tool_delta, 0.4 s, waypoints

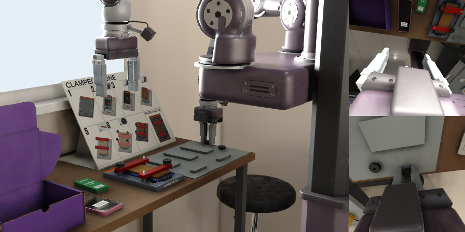R 124 482 1763, 0 100 0, -83 0 56, 24. L -134 194 1176, 0 100 0, 64 0 77, 94. Base. Camera 497, 0 22 98, 100 0 0

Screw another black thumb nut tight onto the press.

R500500483500501500490 L500500500500500500500 B501501500
